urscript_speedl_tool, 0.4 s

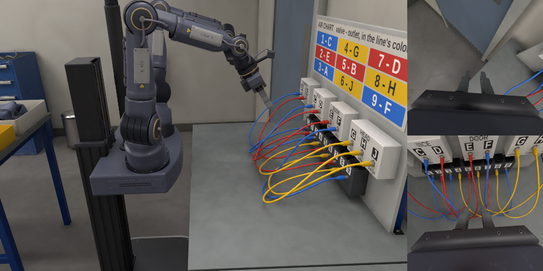R 210 361 1088, 51 86 1, 2 0 -100, 27. L 184 370 1610, 38 87 32, 66 0 -76, 24. Base. Camera 639, -1 40 92, 100 3 0

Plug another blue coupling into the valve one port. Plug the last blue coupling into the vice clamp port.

speedl(in_tool([-0.079, 0.106, -0.067, 0.00, 0.00, 0.00]), a=5) # right
rq_move(186) # right
speedl(in_tool([-0.001, 0.001, -0.001, 0.00, 0.00, 0.00]), a=5) # left
rq_move(200) # left
set_base([0.000, 0.000, 0.000])
